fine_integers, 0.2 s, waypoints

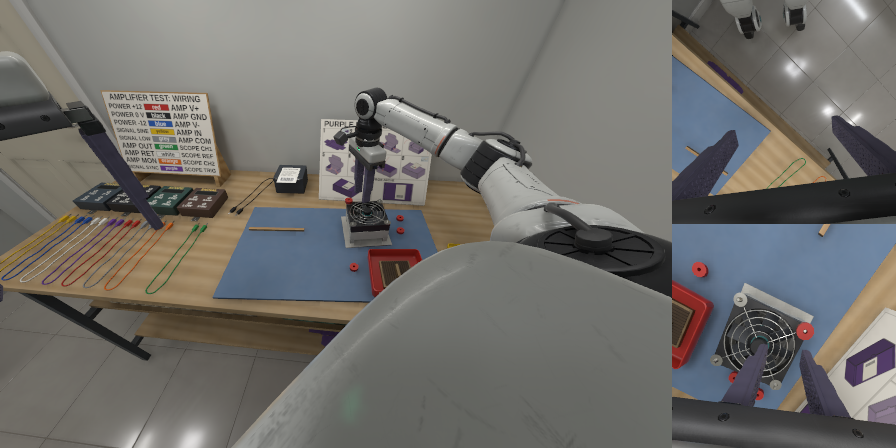R 469 -541 137, 0 0 -100, 91 -42 0, 44. L 441 15 363, 0 0 -100, 0 100 0, 128. Base. Head -47 43. Camera 127 -60 549, 50 -53 -68, -73 -69 0
46902,-54066,13748,26418,16931,47,4448,44070,1543,36318,-20,31413,-15,12800,0,0,0,-8121,7488

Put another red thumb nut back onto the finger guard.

42245,-56278,13749,23081,21265,57,4448,44063,1530,36328,-22,31405,-8,12800,-2,1,3,-8116,7489
